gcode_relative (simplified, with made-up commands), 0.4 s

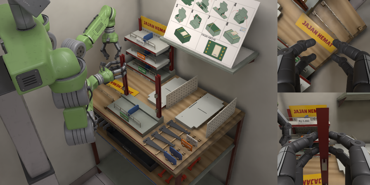R 477 240 1110, 98 21 0, 21 -98 0, 17, tips 18 -16 146, 18 16 146, -18 16 146, -18 -16 146. L 485 394 1089, -10 -14 -98, -83 56 0, 34, tips 19 25 147, 18 -24 147, -18 -24 147, -18 25 147. Base. Camera -83 -1019 2062, 35 68 -64, 86 -50 -6

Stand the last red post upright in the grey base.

T1 G91 G1 X0.0 Y0.0 Z0.0 A0.0 B0.0 C0.0 S32.4
T1 M100 (thumb) 0.1 -9.9 1.0
T1 M100 (index) 0.0 10.8 1.2
T1 M100 (middle) 0.0 10.9 1.2
T1 M100 (ring) 0.0 -9.8 1.1
T2 G91 G1 X0.0 Y0.0 Z0.0 A0.0 B0.0 C0.0 S33.3
